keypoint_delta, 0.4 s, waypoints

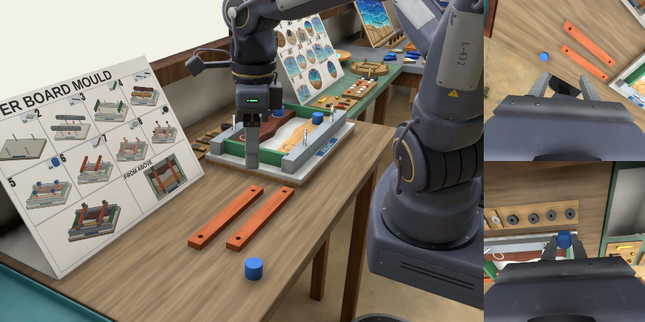R 56 381 1317, 0 100 0, 50 0 87, 28. L 17 323 676, 0 100 0, 3 0 100, 62. Base. Camera 515, 0 45 89, 100 0 0

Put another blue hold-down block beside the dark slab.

R474499352515501525487501476 L500500500 B500500500
